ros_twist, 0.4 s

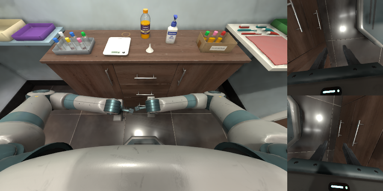R 439 -48 524, 38 0 -92, 92 0 38, 60. L 392 154 530, 25 1 -97, -97 0 -25, 60. Base. Head 0 58. Camera 123 0 1213, 53 0 -85, 0 -100 0

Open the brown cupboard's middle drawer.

right_twist: {linear: {x: 0.148, y: 0.047, z: -0.051}, angular: {x: -0.01, y: -0.50, z: 0.01}}
right_gripper: {position: 0.046}
left_twist: {linear: {x: 0.002, y: -0.001, z: 0.001}, angular: {x: 0.00, y: 0.00, z: 0.00}}
left_gripper: {position: 0.060}
cmd_vel: {linear: {x: 0.000, y: 0.000}, angular: {z: 0.000}}
head: {pan: 0.00, tilt: 0.00}
